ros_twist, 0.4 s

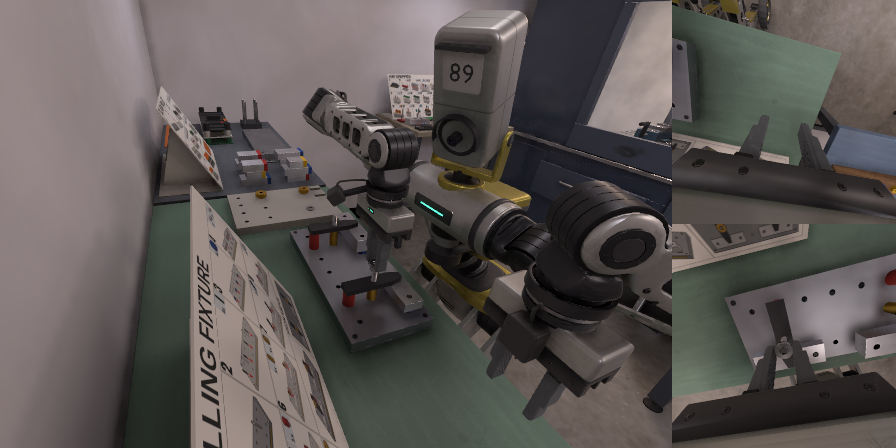R 318 86 95, 0 0 -100, -9 -100 0, 23. L 329 376 119, 0 0 -100, 8 100 0, 42. Base. Camera 632 474 449, -43 -75 -50, -88 47 6

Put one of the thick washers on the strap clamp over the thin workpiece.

right_twist: {linear: {x: -0.001, y: 0.003, z: -0.013}, angular: {x: 0.00, y: 0.00, z: 0.00}}
right_gripper: {position: 0.010}
left_twist: {linear: {x: 0.000, y: 0.000, z: 0.000}, angular: {x: 0.00, y: 0.00, z: 0.00}}
left_gripper: {position: 0.042}
cmd_vel: {linear: {x: 0.000, y: 0.000}, angular: {z: 0.000}}
